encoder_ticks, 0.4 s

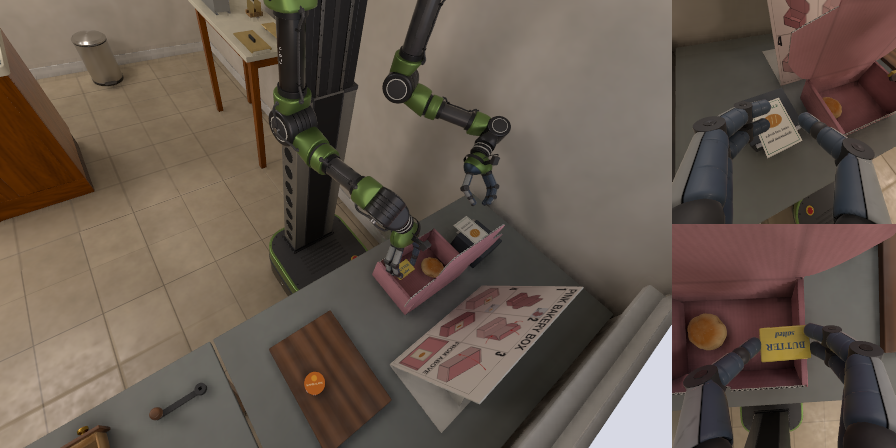R joints -9 -6 97 37 -67 80, 511 -109 129, 43 -4 -90, 3 -100 6, 49, tips 0 -34 145, 12 30 146, -12 35 146. L joints 30 -11 99 63 -100 17, 480 232 191, 74 -36 -57, -44 -90 0, 30, tips 0 24 145, 12 -23 146, -12 -23 146. Torso joints 843. Base. Camera 698 -589 887, -43 42 -80, 57 81 11
1949,1977,3153,2468,1284,2953,49,0,-34,145,12,30,146,-12,35,146,2392,1925,3171,2765,912,2241,30,0,24,145,12,-23,146,-12,-23,146,843,0,0,2048

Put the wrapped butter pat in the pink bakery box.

1856,2033,2944,2508,1409,2860,34,0,-29,144,12,27,146,-12,27,145,2391,1926,3171,2765,912,2241,30,0,24,145,12,-23,146,-12,-23,146,843,0,0,2048
